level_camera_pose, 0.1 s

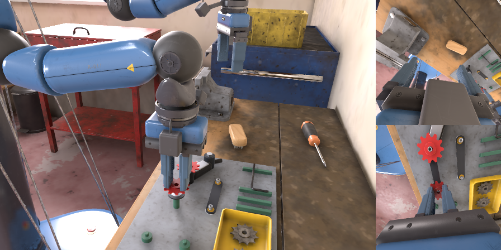R -15 331 442, -1 100 0, 97 0 -25, 20. L 113 200 783, 0 100 0, 25 0 -97, 94. Base. Camera 1202, 1 45 90, 100 -2 0
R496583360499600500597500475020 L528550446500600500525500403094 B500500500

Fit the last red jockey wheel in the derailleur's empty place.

R497584361500600500597500475000
